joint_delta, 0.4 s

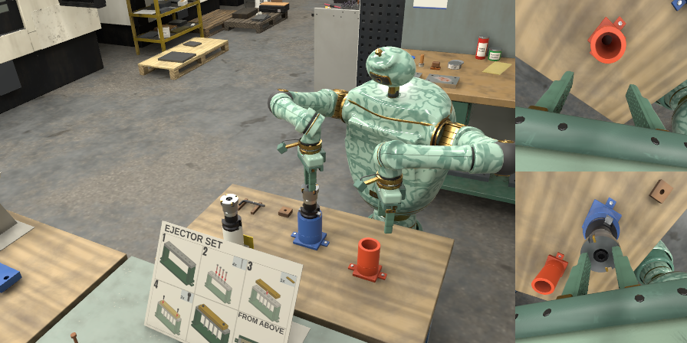R joints 119 9 -90 75 -114 121 57, 521 -12 226, 0 0 -100, -51 -86 0, 31. L joints 130 48 -106 102 -107 111 -28, 497 246 199, 2 1 -100, -69 -72 -2, 74. Torso joints 260. Base. Camera 1471 814 1035, -57 -64 -52, -72 69 -6

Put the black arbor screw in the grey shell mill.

R515508505501504509503499 B500500500
